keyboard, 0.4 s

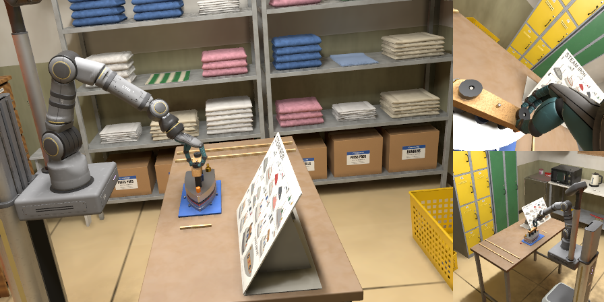R -156 575 1393, 0 100 0, 95 0 -31, 19, tips 13 23 104, 20 54 105, 5 54 105. Base. Camera 728, -3 36 93, 100 9 0

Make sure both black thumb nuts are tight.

> e14 x16 thumb 0 3 -1 middle -1 -1 -1
